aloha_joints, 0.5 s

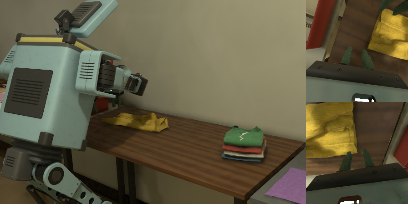R joints 95 -5 -75 69 56 -94 -112, 540 79 854, 16 0 -99, -1 100 -1, 33. L joints 70 37 -63 135 -142 106 76, 404 142 854, 38 -1 -92, 0 -100 1, 30. Torso joints 412. Base. Camera -1059 -1232 1408, 81 53 -26, 54 -84 -5
[1.216, 0.651, -1.096, 2.360, -2.487, 1.850, 1.329, 0.28, 1.665, -0.080, -1.313, 1.201, 0.981, -1.639, -1.959, 0.30, 0.412, 0.000, 0.000, 0.000]

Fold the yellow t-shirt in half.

[1.318, 0.570, -1.201, 2.198, -2.410, 1.709, 1.284, 0.30, 1.667, -0.142, -1.316, 1.004, 0.990, -1.628, -1.986, 0.33, 0.412, 0.000, 0.000, 0.000]
